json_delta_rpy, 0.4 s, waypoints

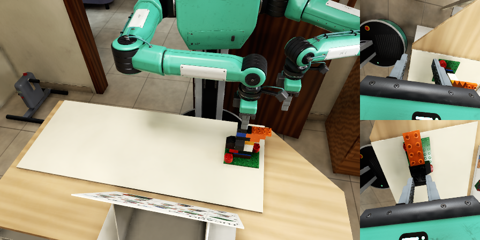R 570 75 196, 1 1 -100, 98 -18 0, 25. L 452 234 174, 1 0 -100, 98 -18 1, 52. Base. Camera 1188 -89 877, -68 -5 -73, -3 100 -5

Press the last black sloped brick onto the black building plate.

{"right": {"position": {"x": 0.3, "y": -1.0, "z": -6.0}, "rotation": {"roll": -0.3, "pitch": 0.2, "yaw": 0.0}, "grip": 0.00}, "left": {"position": {"x": 1.1, "y": 0.1, "z": -0.6}, "rotation": {"roll": 0.1, "pitch": 0.1, "yaw": 0.0}}, "base": {"forward": 0.0, "left": 0.1, "turn_left": 0.0}}
